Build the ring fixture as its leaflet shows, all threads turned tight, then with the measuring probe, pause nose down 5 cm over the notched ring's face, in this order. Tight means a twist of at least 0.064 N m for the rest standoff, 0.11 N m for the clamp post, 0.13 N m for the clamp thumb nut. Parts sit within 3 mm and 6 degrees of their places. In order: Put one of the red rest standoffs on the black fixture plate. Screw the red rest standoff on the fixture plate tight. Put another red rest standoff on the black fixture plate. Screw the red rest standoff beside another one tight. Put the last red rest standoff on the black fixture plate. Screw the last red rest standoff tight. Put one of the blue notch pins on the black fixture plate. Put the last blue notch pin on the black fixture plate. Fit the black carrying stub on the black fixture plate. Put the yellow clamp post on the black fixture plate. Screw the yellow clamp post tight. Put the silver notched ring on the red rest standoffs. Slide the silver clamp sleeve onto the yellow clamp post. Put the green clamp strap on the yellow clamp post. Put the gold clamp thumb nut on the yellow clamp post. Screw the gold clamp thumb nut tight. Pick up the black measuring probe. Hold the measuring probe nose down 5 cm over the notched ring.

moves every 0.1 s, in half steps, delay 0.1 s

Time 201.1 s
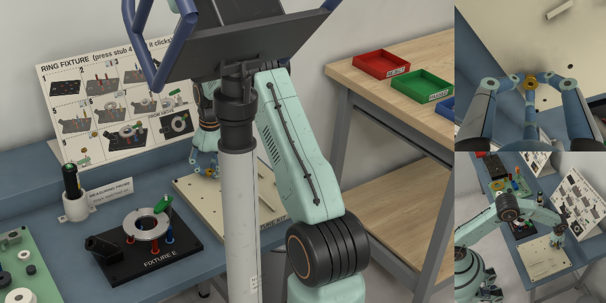C535 R492737572501600500459500409023t500481646i516510647m482510646e518623505

R485434476500472500500i488492494
R474430454500460500500
R463436434500454500500
R453450420498452500500t500510496i487492494m512493494
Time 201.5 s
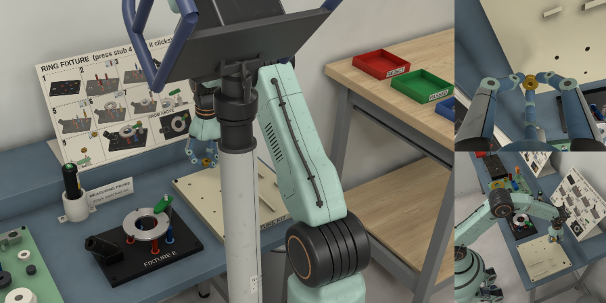C535 R489725566500600501478501402023t500481646i516510647m482510646e518616498

R448466414498452500500
R449478410500454500500t500512495i485491492m514492493
R447484407498454500500t500513494i484490491m515491492
R447490407498452500500i483489490m516491491
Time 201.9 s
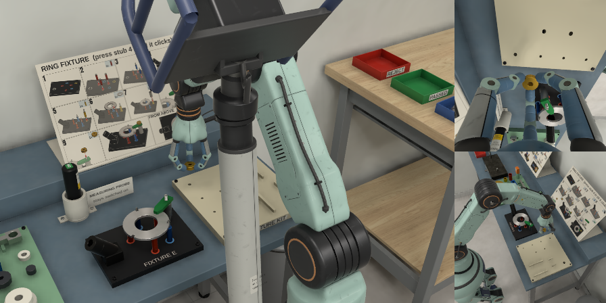C535 R477716545500600501518501402023t500481646i516510647m482510646e516605482

R450496414498456500500t500513494
R456498425498466502500
R467506447498476502500
R485516476
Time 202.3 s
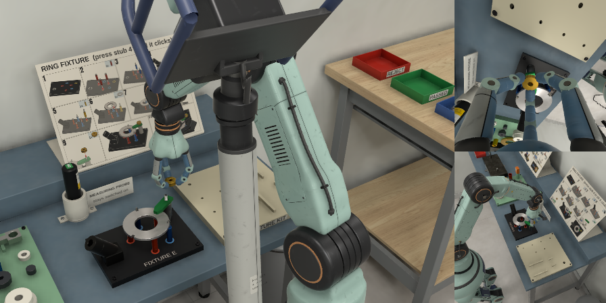C535 R466715527500600501547500412022t500481646i516510647m483510646e514602475

R499518496t500511495i486491492m513493493
R500510502t500509496i488492494m511494495
hold
hold
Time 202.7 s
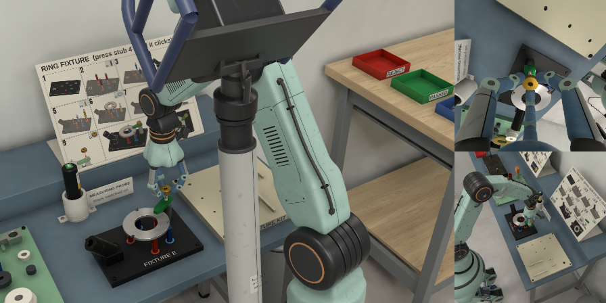C535 R465718526500600500549500413023t500481646i516509647m483510646e513602476

Rt500510496
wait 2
R502502500500500498500
R502504502503500496500
hold
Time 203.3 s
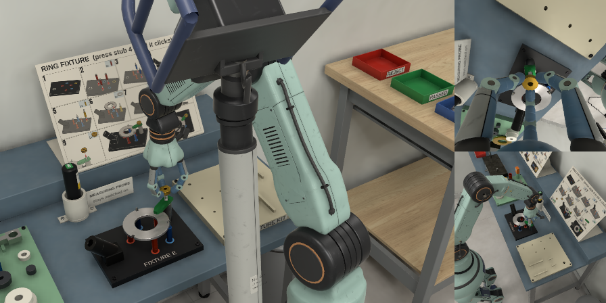C535 R466718526501600500549500413023t500481647i516509647m483510646e513603476

R500504500
R500506500
R500508500
R500510500
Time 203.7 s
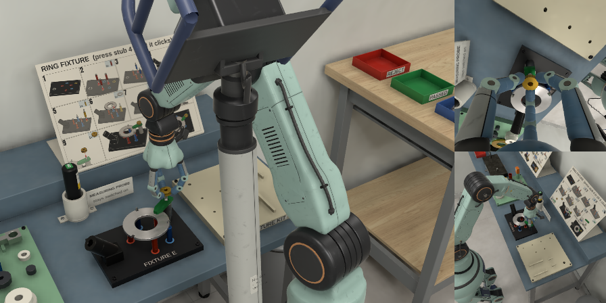C535 R466719526502600501549500413023t500481647i516509647m482510646e512603477

R500512500
R500512500
R500508500
R502504500
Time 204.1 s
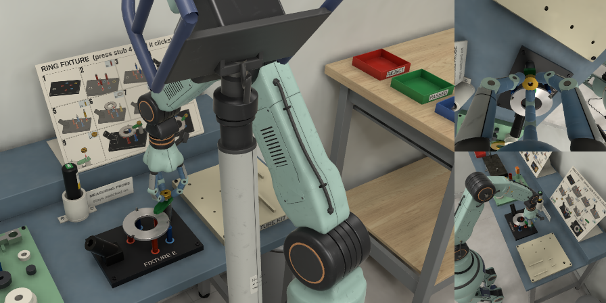C535 R466722526502600501549500413023t500481647i516509647m483510646e511604477

Rm512493494
Rt500512495i486491493m514492493
R500502500t500513494i484490491m515491492
R500502500498504500500t500514494m516491492
R500502500500528500500
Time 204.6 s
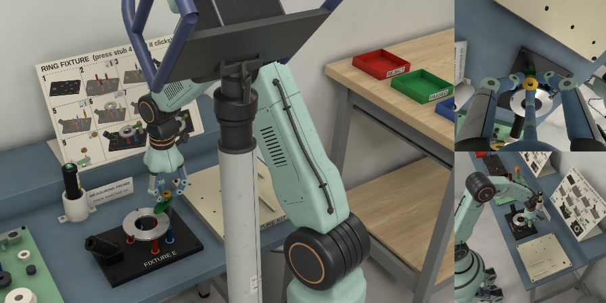C535 R466722526502600501548500412022t500481647i516509647m483510646e511604478

R502502500500556500500
R502502500500584500500
R500502500500606500500
R500502500500616500500
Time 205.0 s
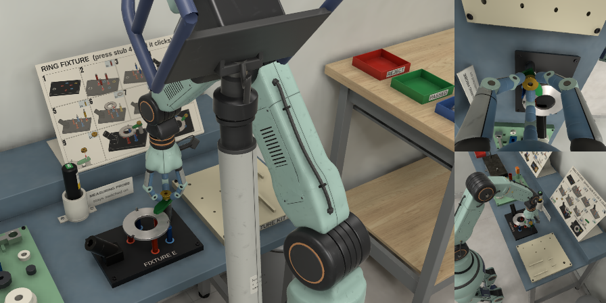C535 R466722526501600500491500400022t500482646i517509647m483511646e511604478

R500502498500618500500
R500502498500616500500
R500502500500616500500
R500502500500618500500i483491491m515489491
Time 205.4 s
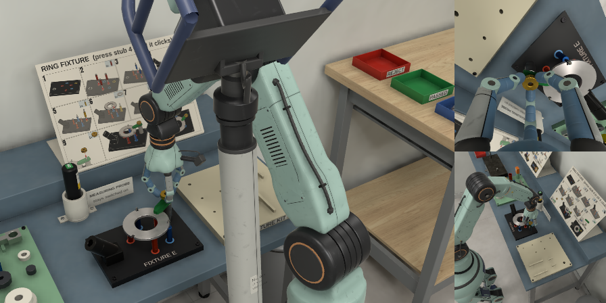C535 R466722526501600500417501444022t500482646i517509647m483511646e511604478

R500502500500618500500
R500502500500616500500
R500502500500616502500
R500502500500616502500
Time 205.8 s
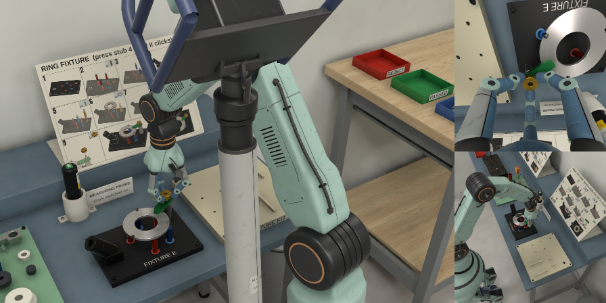C535 R466722526500600499404500528022t500482646i517509647m483510646e512604478

R500502500500616500500
R500502500500616500500
R500502500500616500500
R500502502500614500500
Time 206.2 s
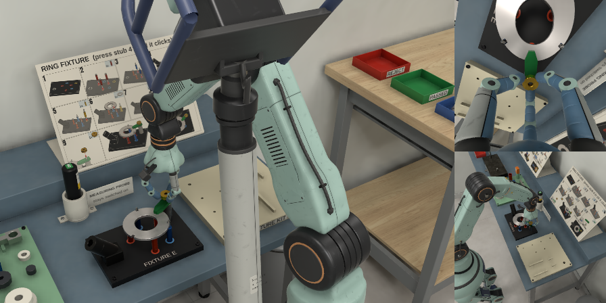C535 R466722526499600500460500592022t500482646i517509647m483510646e512604478

R500502502500616500500
R500502500502616500500
R500502500502616500500
R500502502500618500500
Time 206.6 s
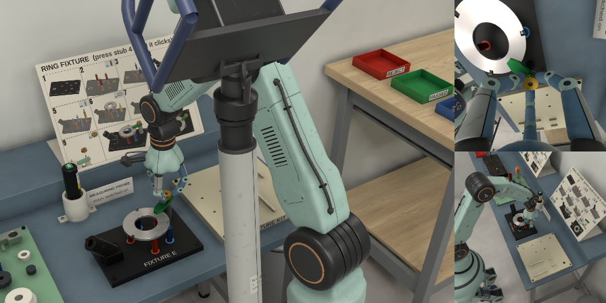C535 R465722526500600501545499589022t500482647i517509647m483510646e512604477

R502502502500616500500
R502502500502616500500
R502502500502616500500
R502500500500616500500
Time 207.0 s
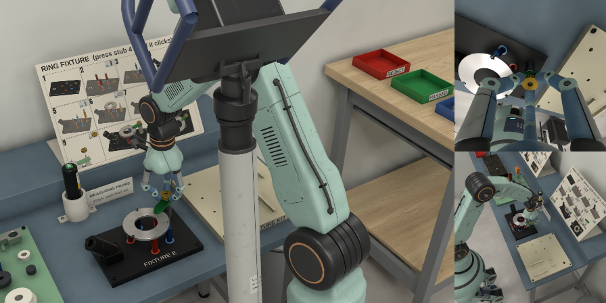C535 R465722526500600502598499522022t500481647i517509647m483510646e512604477

R502502500500612500500
R502502500500594500500
R500500500500572500500
R500502500500540500500
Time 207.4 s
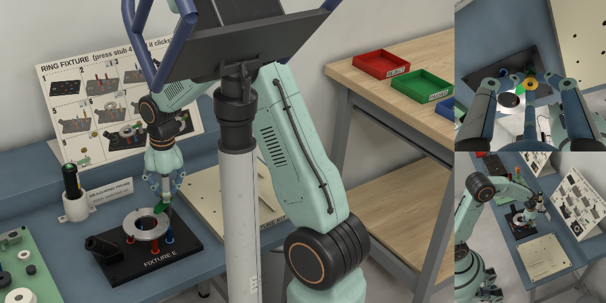C535 R466722526501600501588500453022t500481647i516509647m483510646e511604477

hold
Rt500512494i484493492m514492493
Rt500514494i482492491m515491492
Rt500510495i487494493m512493494
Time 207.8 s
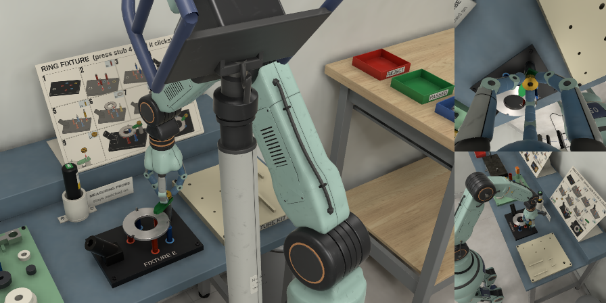C535 R466722526501600501585500448022t500481647i516509647m483510646e511604477

R502500500500496500500t500503499i495497498m504497498
R502502500500490500500t500499500i501500500m499500500
R500502500500486500500t500497500i503501500m498501500
R500502500500478498500t500495500i505502500m496503500
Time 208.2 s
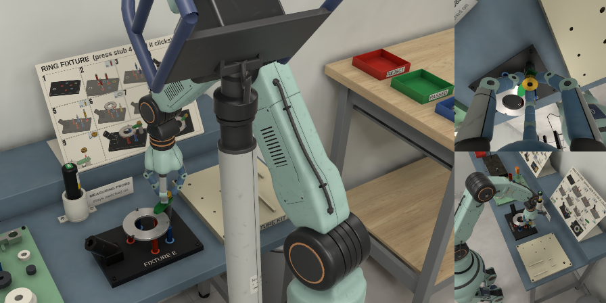C535 R466722526501600501588500453026t500479647i518510647m481510646e511604477

R500500500500458500500t500493500i507504500m494504500
R498500500500436500500t500495500i505503500m496503500
R500500500500414500500t500498500i502502500m499501501
R500500500500398500500
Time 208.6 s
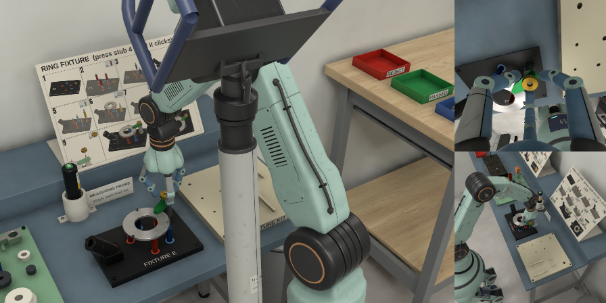C535 R466723526501600502600499498038t500473647i523513647m476514646e511604477

R500498500500390500500
R500498500500388500500m501500500
R500498498500388500500
R500498498500388500500
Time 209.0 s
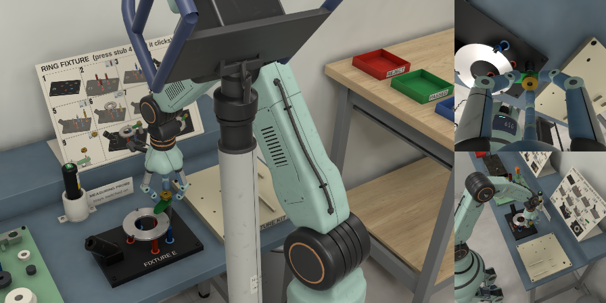C535 R466722526499600502568499573038t500473647i523514647m477514647e512603477

R498498500500388500500
R500500500500390500500
R500500500500388500500
R500500500500388500500
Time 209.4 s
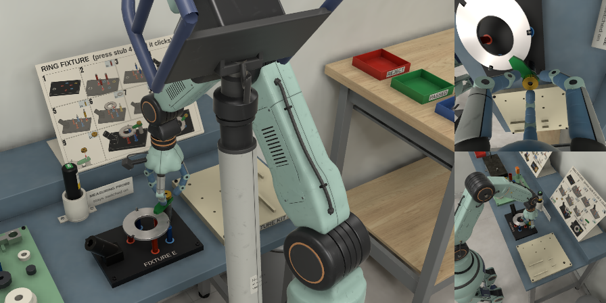C535 R466722526499600501490499600037t500473647i523514647m477514647e512603477

R500500500500390500500
R500500500500388500500
R500500500500388500500
R500500500500390500500
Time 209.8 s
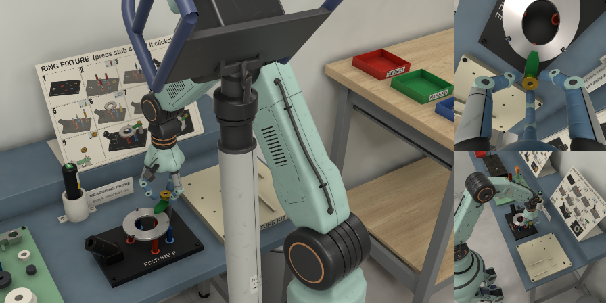C535 R466722526499600499419499559037t500473647i523514647m477514647e512604478

R500500500500388500500
R502500500502388500500
R502500500502390500500
R500500500500388500500
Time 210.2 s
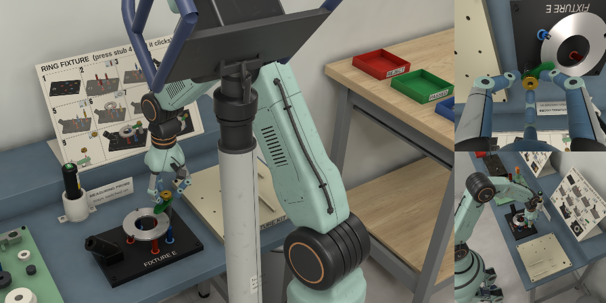C535 R466722526499600499402499479037t500473647i523514647m477514647e512604478

R500500500500388500500
R500500500502388500500
R500500500502390500500
R500500500502390500500
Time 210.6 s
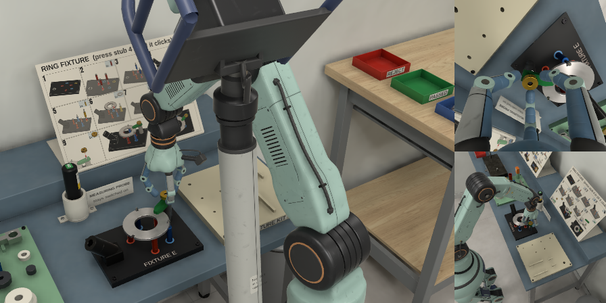C535 R466722526500600499451499413037t500473647i523514647m477514647e512604478

R500500500502388500500
R500500500500392500500
R498500500500408500500
R500500502502430500500
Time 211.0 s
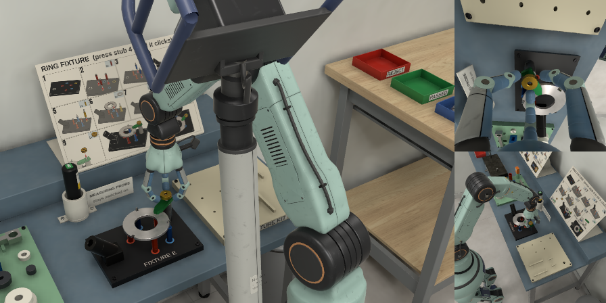C535 R466722526501600500520499402037t500473647i523514647m477514647e512604478

R500500500502460500500
R500500500500488500500
hold
hold
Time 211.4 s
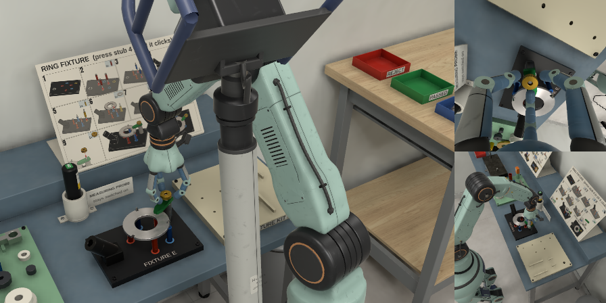C535 R466722526501600500544500410037t500473647i523514647m477514647e512604478

R500500500500504500500t500506500i495497500m505497500
R500500500500508500500
R500500500500512500500t500506500m505497500
R500500500500512500500t500506500i495497500m505497500
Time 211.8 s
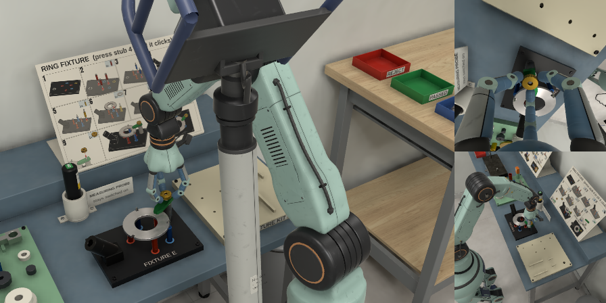C535 R466722526501600500539500408027t500479647i519511647m481511647e512604478

R500500500500512500500t500506500i495497500m505497500
R500500500500514500500t500502499i499499499m502498499
R500502500500524500500t500506497i493496496m508495496
R500502500500538500500t500511494i487493492m514491492
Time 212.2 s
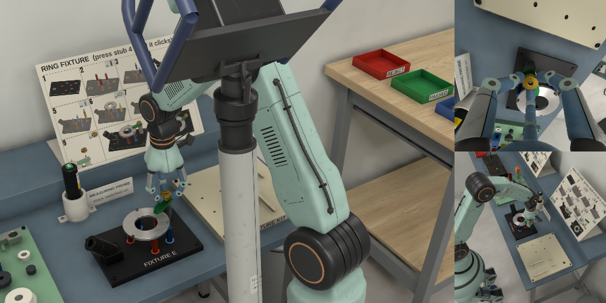C535 R466722526501600500526500404024t500480647i518510647m483511647e512604478

R500500500500560500500t500515493i482491491m517489490
R502500500500582500500i483491491
R502500500500598500500t500513494
R500500500500604500500
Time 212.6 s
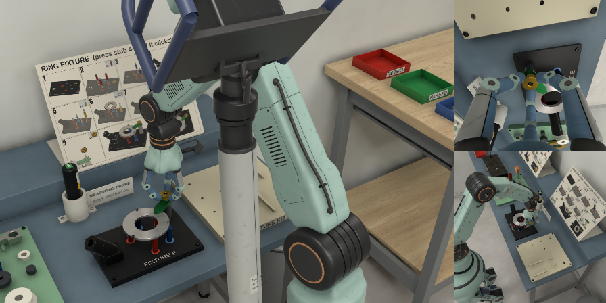C535 R466722526500600500469500405022t500482647i517510646m484511647e512604478

R500500500500604500500
R500500500500606500500
R500500500500608500500
R500500500500604500500
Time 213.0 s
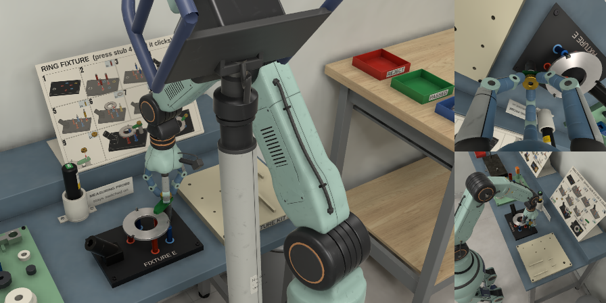C535 R466722526501600500410501457022t500481647i517510646m484511647e512604478

R500500500500606500500
R500498500500606500500
R500498500500606500500
R500500500500608500500
